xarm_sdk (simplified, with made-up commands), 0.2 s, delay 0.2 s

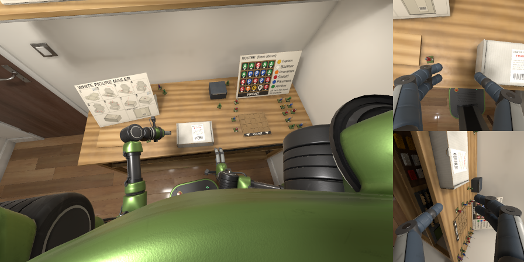R 271 -171 151, 86 -12 -50, 49 -7 87, 59, tips 0 -39 146, 12 37 147, -12 38 146. L 455 116 171, 37 -5 -93, -14 -99 0, 60, tips 0 39 146, 12 -38 146, -12 -38 146. Base. Head -12 66. Camera 89 -14 949, 40 -9 -91, -21 -98 0
right.set_servo_cartesian([270.8, -171.4, 151.4, 120.0, -0.1, 82.0])
right.set_gripper_position(400)
right.move_thumb(0.0, -38.7, 145.6)
right.move_index(11.5, 37.4, 147.0)
right.move_middle(-11.5, 38.1, 146.4)
left.set_servo_cartesian([454.9, 116.5, 170.7, 180.0, -21.8, -8.0])
left.set_gripper_position(405)
left.move_thumb(0.0, 39.2, 145.5)
left.move_index(11.5, -37.9, 146.3)
left.move_middle(-11.5, -38.2, 146.4)
base.move(0.0, 0.0, 0.0)
head.move(-12.3, 65.9)

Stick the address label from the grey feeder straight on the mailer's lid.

finish()
